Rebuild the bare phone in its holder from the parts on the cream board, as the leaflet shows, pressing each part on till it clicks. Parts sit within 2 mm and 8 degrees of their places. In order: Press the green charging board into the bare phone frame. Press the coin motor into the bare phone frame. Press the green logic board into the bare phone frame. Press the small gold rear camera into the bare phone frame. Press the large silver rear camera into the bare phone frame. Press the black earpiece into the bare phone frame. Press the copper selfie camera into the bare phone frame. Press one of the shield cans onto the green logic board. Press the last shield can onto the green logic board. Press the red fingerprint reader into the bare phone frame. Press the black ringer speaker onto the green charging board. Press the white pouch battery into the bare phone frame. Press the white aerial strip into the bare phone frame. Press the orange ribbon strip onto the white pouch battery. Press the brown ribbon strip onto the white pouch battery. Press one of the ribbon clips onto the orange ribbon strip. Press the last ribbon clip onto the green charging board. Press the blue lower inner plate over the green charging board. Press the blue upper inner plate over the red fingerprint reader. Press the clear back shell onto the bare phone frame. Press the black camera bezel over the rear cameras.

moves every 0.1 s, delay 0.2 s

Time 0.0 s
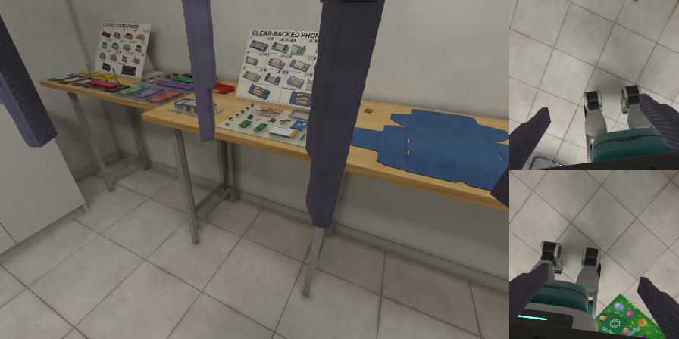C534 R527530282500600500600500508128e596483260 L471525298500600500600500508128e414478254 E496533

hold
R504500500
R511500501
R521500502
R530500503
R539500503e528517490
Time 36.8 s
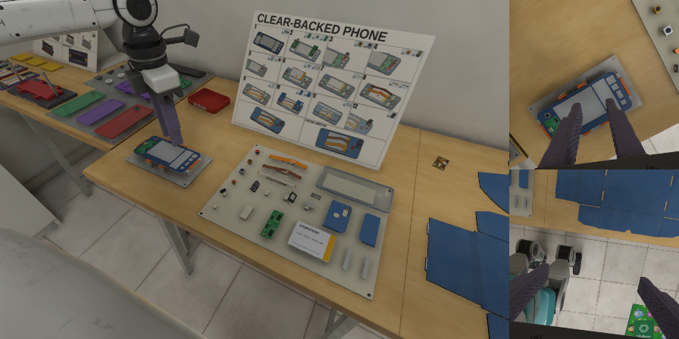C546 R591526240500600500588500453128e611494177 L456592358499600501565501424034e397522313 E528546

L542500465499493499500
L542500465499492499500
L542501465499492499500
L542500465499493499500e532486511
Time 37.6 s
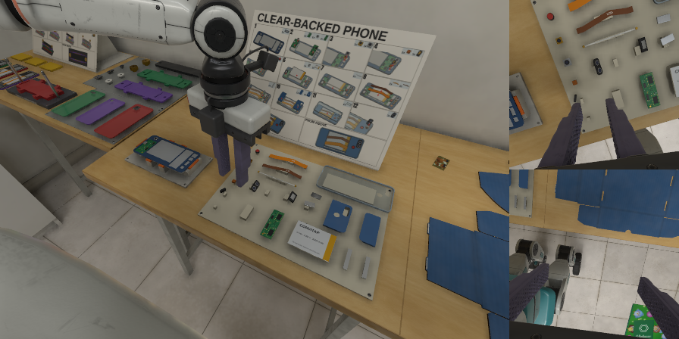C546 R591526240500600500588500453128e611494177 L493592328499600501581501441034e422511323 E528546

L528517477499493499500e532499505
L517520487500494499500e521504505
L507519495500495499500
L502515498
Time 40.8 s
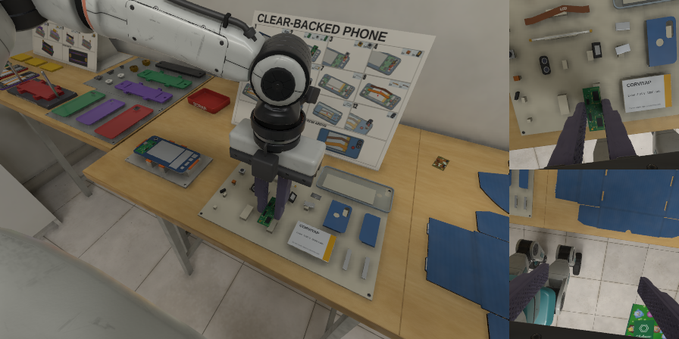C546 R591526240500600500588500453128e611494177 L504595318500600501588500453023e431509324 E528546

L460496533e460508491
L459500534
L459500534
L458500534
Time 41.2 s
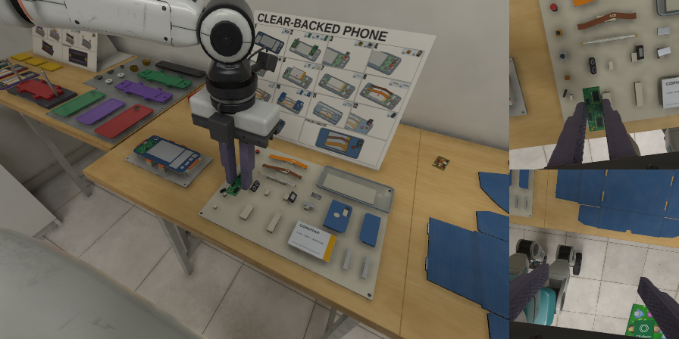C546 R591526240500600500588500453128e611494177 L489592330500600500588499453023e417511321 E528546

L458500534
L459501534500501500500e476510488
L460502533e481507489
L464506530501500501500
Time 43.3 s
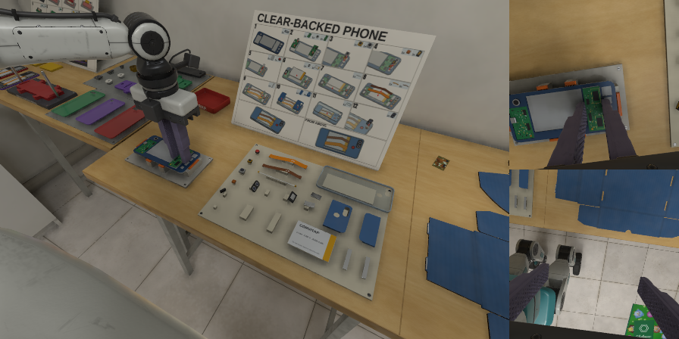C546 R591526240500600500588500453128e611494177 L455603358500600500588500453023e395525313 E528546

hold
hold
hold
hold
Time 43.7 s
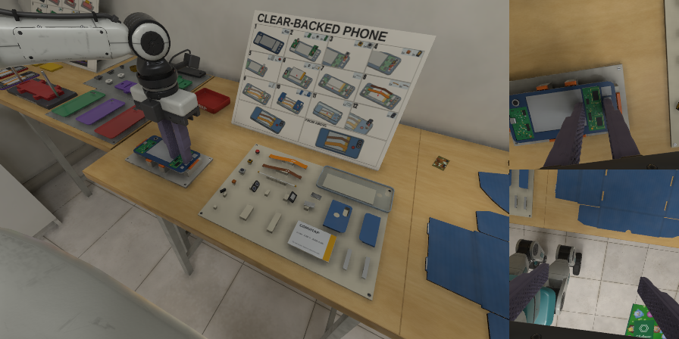C546 R591526240500600500588500453128e611494177 L455603358500600500588500453027e395525313 E528546

hold
L500496500
L500491500
L500492500
L500496500
hold
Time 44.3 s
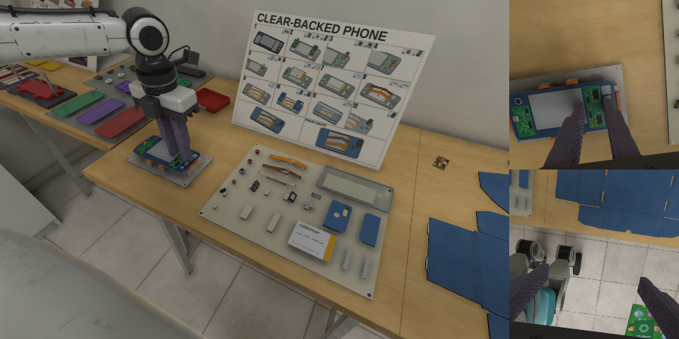C546 R591526240500600500588500453128e611494177 L455601358500600500588500453028e395524313 E528546

hold
L500500500500500500472
hold
hold
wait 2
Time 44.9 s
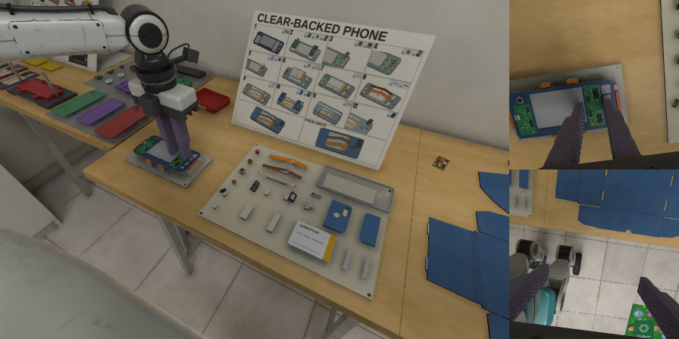C546 R591526240500600500588500453128e611494177 L455600358500600500588500453027e395524313 E528546

hold
hold
L500504500
L500508500
L500509500
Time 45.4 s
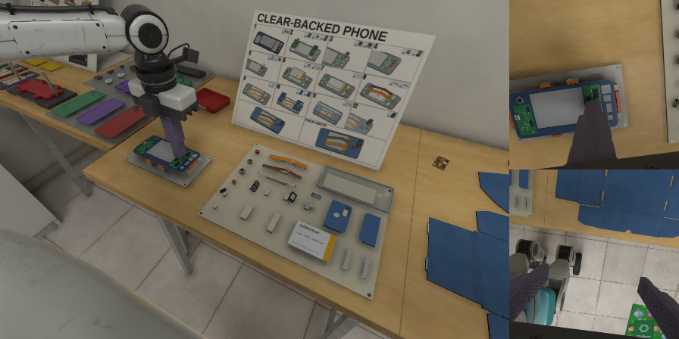C546 R591526240500600500588500453128e611494177 L455601358500600500588500453000e395524313 E528546

L500508499
L500508499
L500512499
L500512499
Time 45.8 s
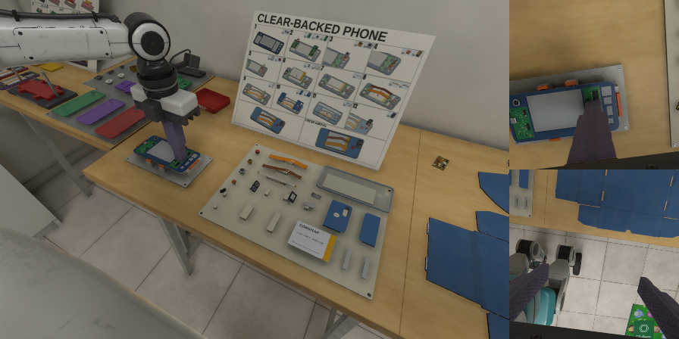C546 R591526240500600500588500453128e611494177 L455603358500600501588501453000e395525313 E528546

hold
hold
L500499500
L501487500
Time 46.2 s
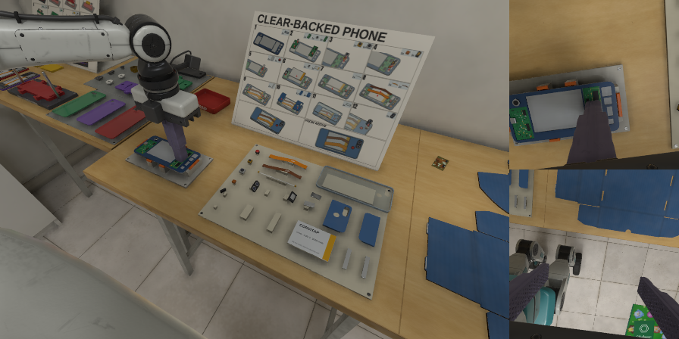C546 R591526240500600500588500453128e611494177 L455603358499600501588501453000e395525314 E528546

L508476500
L518471500500500499522
L533479501
L546488502e536483519
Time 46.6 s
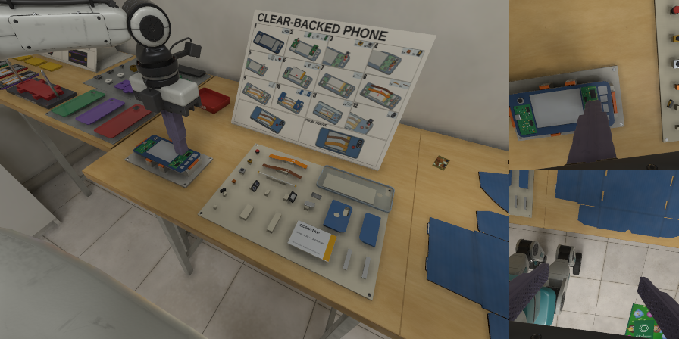C546 R591526240500600500588500453128e611494177 L458595358500600500588500453000e398523314 E528546

L553495502500499500500e542484520
L554499501e544489518
L552505501e544495516
L547510502e541499513
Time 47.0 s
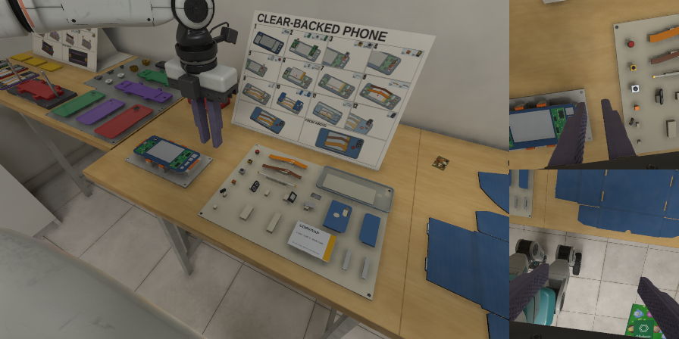C546 R591526240500600500588500453128e611494177 L480592358500600500588500453022e415517322 E528546

L534517501
L519521501
L508519501
L502514501
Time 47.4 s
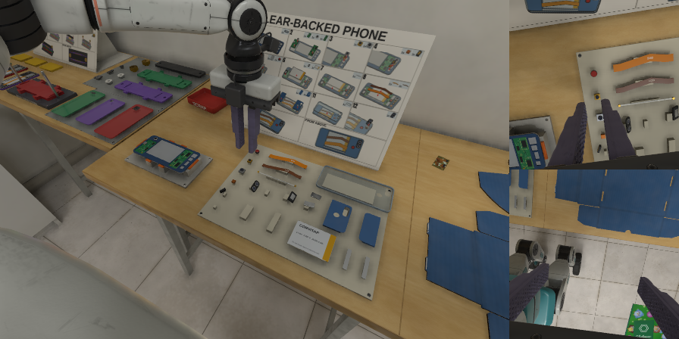C546 R591526240500600500588500453128e611494177 L495598359500600500588500453022e429518327 E528546

L499507500
L499502500
L500500500
hold
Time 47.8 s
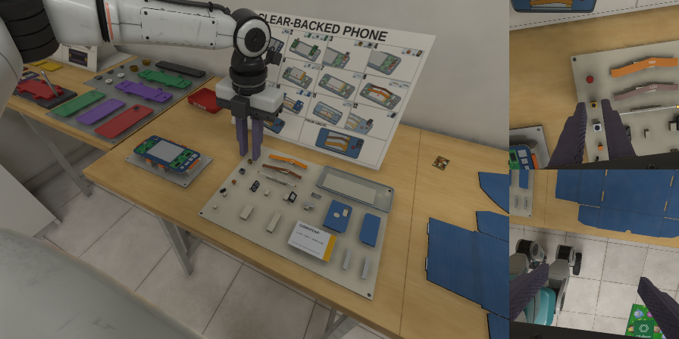C546 R591526240500600500588500453128e611494177 L496602359500600500588500453022e429520327 E528546

hold
L500503500
L499506500
L499508500
L500508500
L500507500
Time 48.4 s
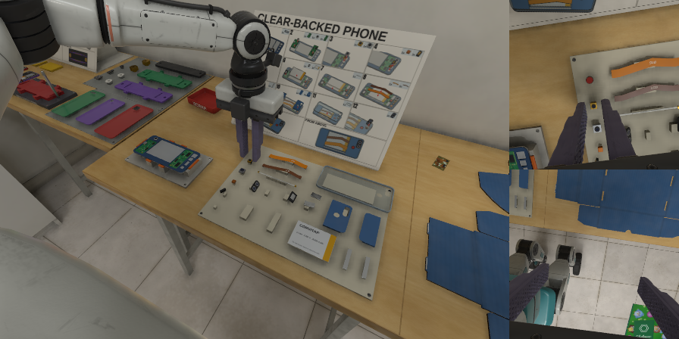C546 R591526240500600500588500453128e611494177 L496603359500600500588500453022e429520327 E528546

L500504500
L500502500
hold
L500500500500499500478
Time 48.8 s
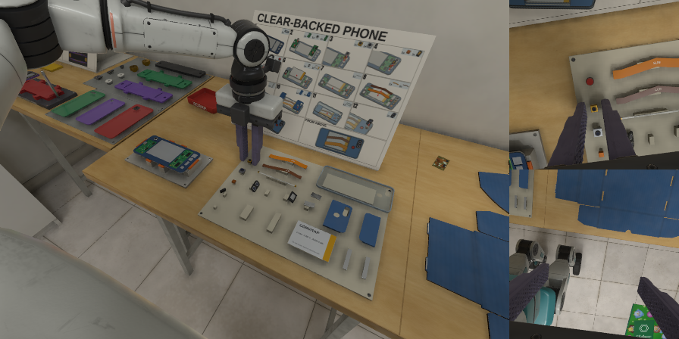C546 R591526240500600500588500453128e611494177 L496606359500600500588500453022e429522328 E528546

hold
L500500500500500500500
hold
hold
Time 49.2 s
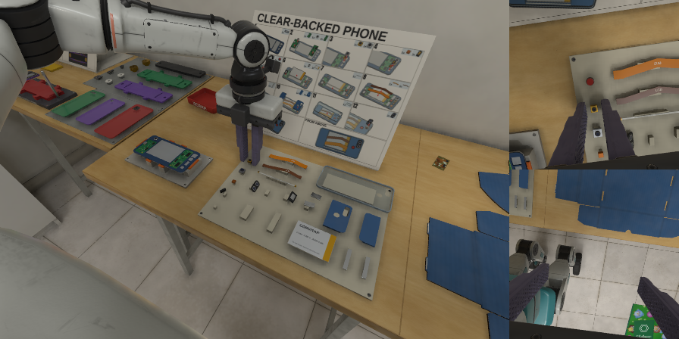C546 R591526240500600500588500453128e611494177 L496606359500600500589500454009e429522328 E528546

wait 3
L500493500
L499485500
L496476499
L489472499e489486494
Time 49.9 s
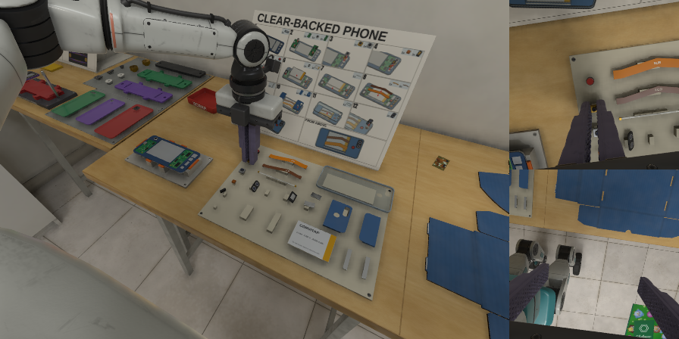C546 R591526240500600500588500453128e611494177 L496604359500600500589500454009e429521327 E528546

L474474499
L459480498
L450490497499501500500
L448498497
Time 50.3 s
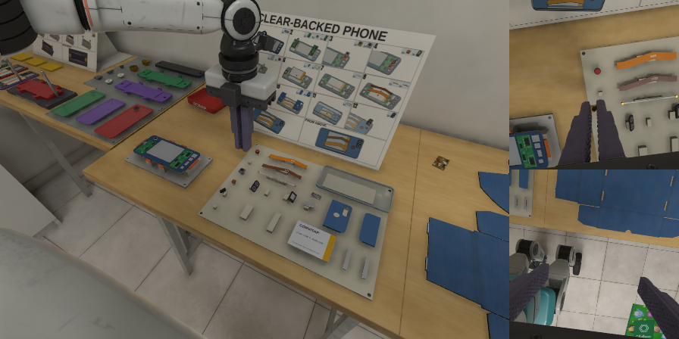C546 R591526240500600500588500453128e610494177 L487593359501600501589500454009e418517323 E528546

L452505498500501501500e463508483
L460509498
L473513499
L485516500
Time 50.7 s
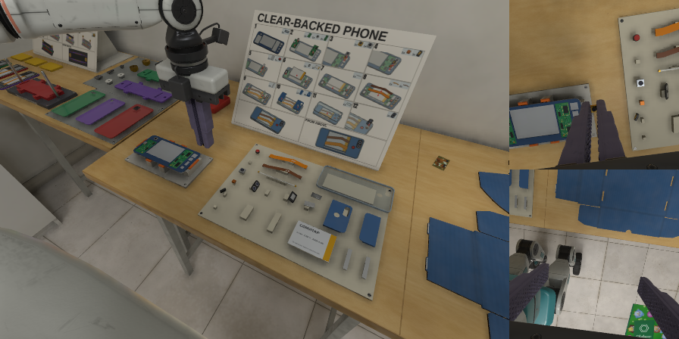C546 R591526240500600500588500453128e611494177 L468593358501600500588499453009e404519318 E528546

L494513500
L499507500
L500503500
hold
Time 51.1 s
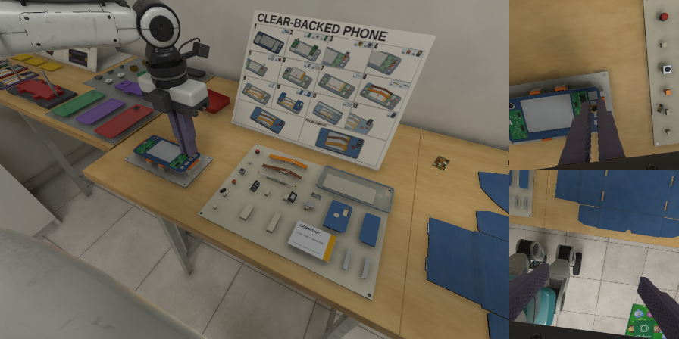C546 R591526240500600500588500453128e611494177 L460599357500600500588500452009e399523315 E528546

hold
hold
L501504500
L500508500
L500508500
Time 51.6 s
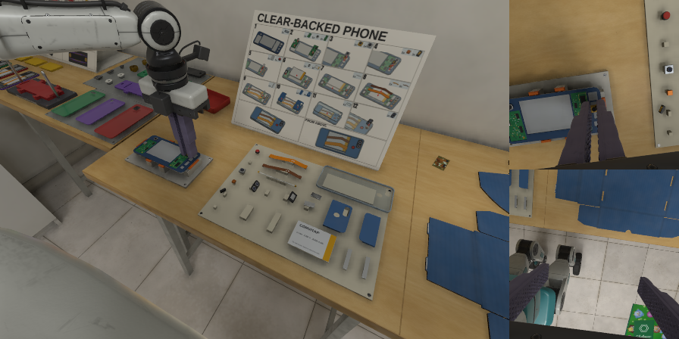C546 R591526240500600500588500453128e611494177 L460599357500600500588500453009e399523315 E528546

L500506500
L500505500
L500506500
L500509500
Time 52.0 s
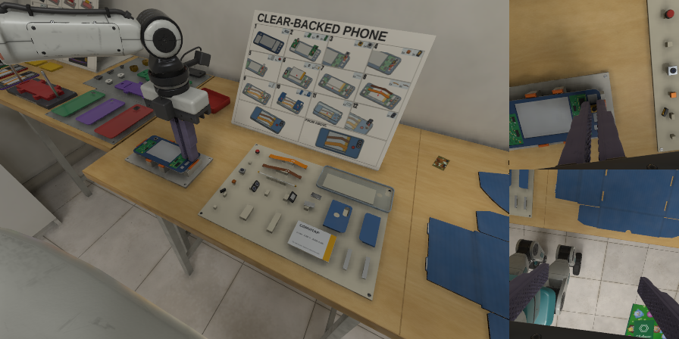C546 R591526240500600500588500453128e611494177 L460602357500600500588500452009e399524315 E528546

L500512500
L500512500
hold
hold
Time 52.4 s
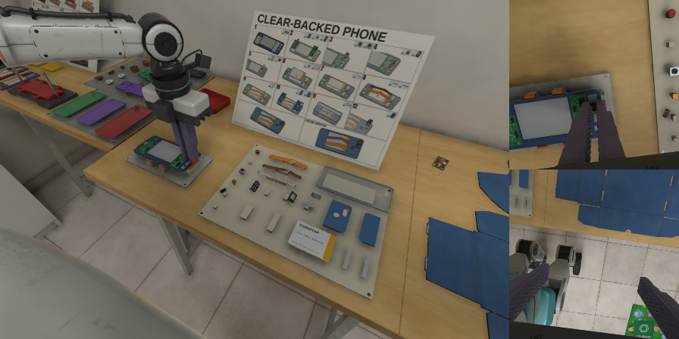C546 R591526240500600500588500453128e611494177 L461603358500600501588500453009e399525316 E528546

L500507500
L500502500499500500510
L500501500499500500506
hold
hold
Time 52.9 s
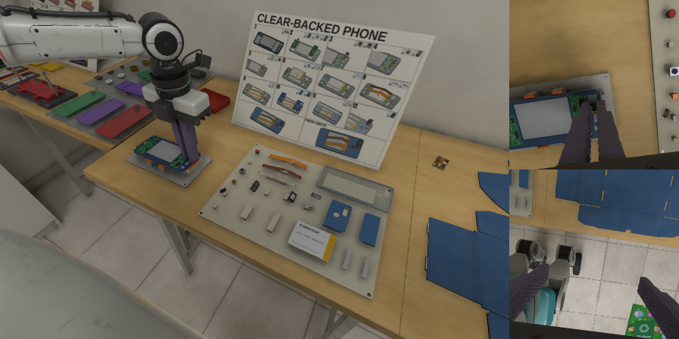C546 R591526240500600500588500453128e611494177 L460603357500600500588500453009e399524316 E528546

hold
hold
hold
hold
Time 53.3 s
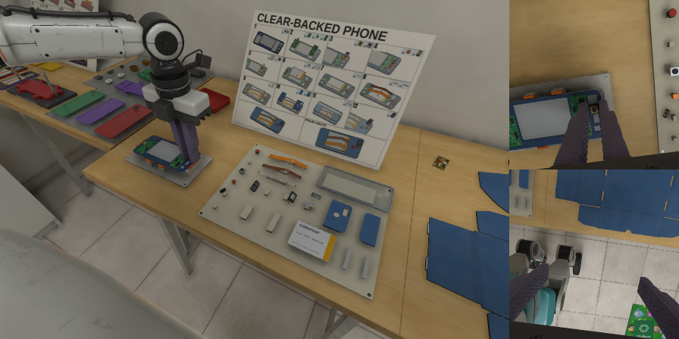C546 R591526240500600500588500453128e611494177 L460603357500600500588500453015e399525316 E528546

L500493500
L502486500
L511480498e506490502
L521479495500500500510e514486506
L535484492e524485511
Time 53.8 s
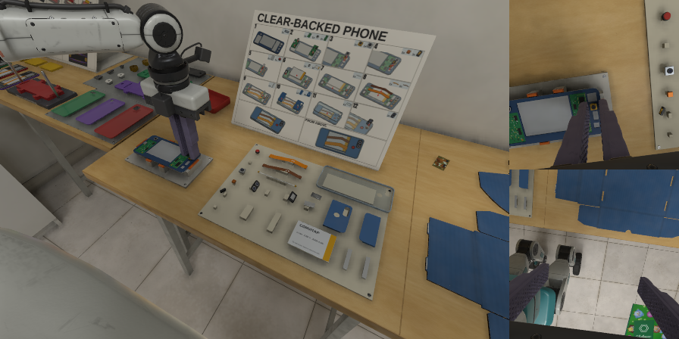C546 R591526240500600500588500453128e611494177 L463598357500600500588500452015e400523316 E528546

L545492490500499500500e533487515
L549500489
L547506490
L535514492
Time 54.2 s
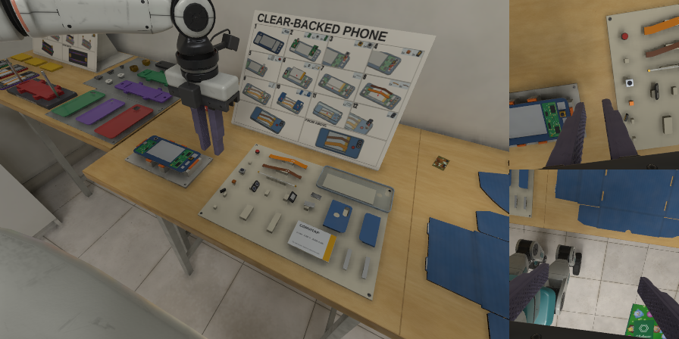C546 R591526240500600500588500453128e611494177 L480594353500600500588500453025e413517321 E528546

L522519495
L510518498
L503513499
L500507500
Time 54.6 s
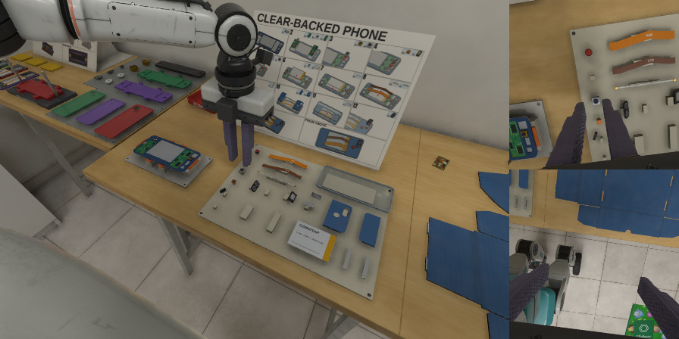C546 R591526240500600500588500453128e611494177 L491600351500600500588500453025e422518325 E528546

hold
hold
hold
L500503500
L500506500
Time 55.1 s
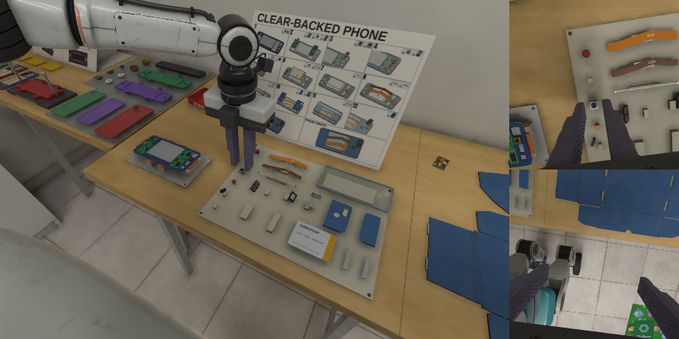C546 R591526240500600500588500453128e611494177 L491602351500600500588500453025e422519326 E528546

L499508500e501499500
L499509500
L500506500
L500504500
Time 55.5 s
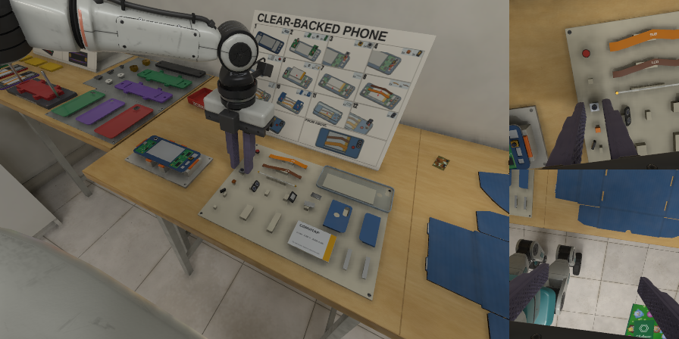C546 R591526240500600500588500453128e611494177 L491605351500600500588500453025e423520326 E528546

hold
L500501500
L500501500500499500475
hold
hold
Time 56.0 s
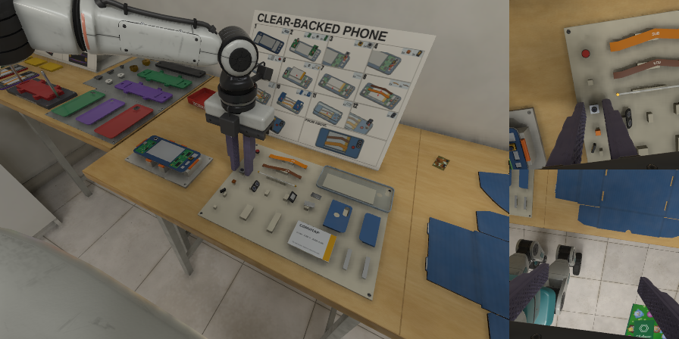C546 R591526240500600500588500453128e611494177 L491606351500600500589500453025e423520326 E528546

hold
hold
hold
L500492500
L499484500
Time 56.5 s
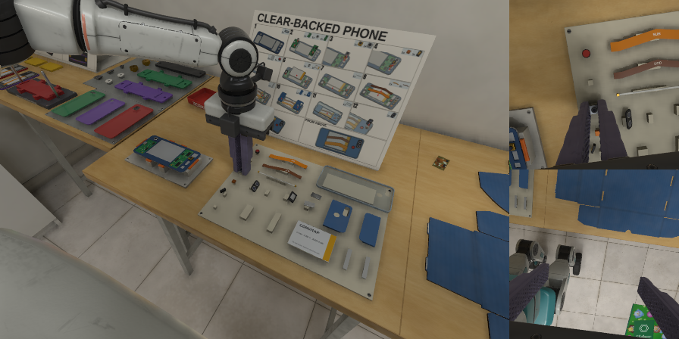C546 R591526240500600500588500453128e611494177 L491607351500600500589500454012e423520326 E528546

L496476501500501500500
L489471504
L474474509
L461481513e471498488
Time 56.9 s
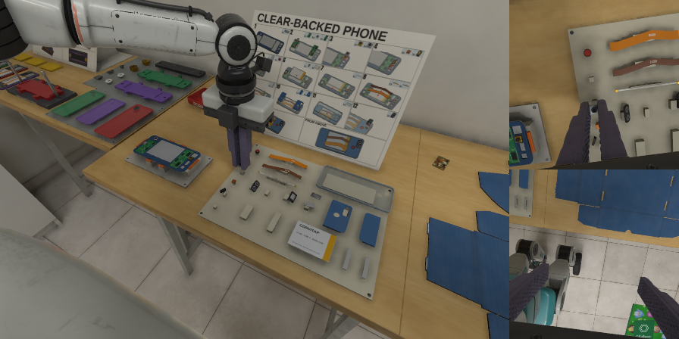C546 R591526240500600500588500453128e611494177 L490599351501600500588500453012e419517324 E528546

L454491515e469502487
L453500515500501501500e470507487
L460509513
L470514510
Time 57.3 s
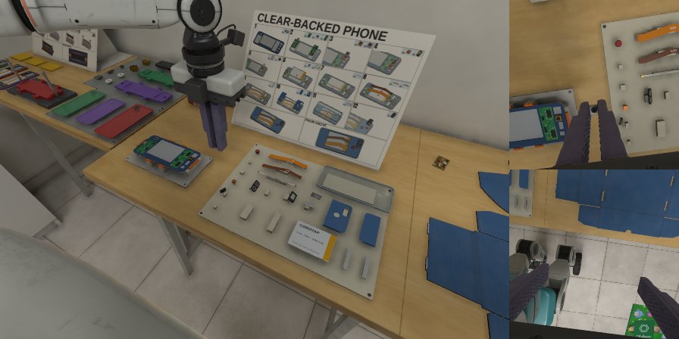C546 R591526240500600500588500453128e611494177 L473592357501600500588499453012e406519318 E528546

L484516506
L495515502
L499509500
L500503500
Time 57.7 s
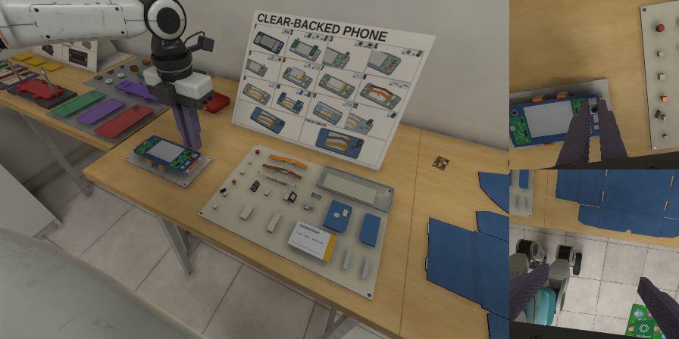C546 R591526240500600500588500453128e611494177 L462598360500600500588500452012e402522317 E528546

hold
hold
L500504500
L500507500500499500500
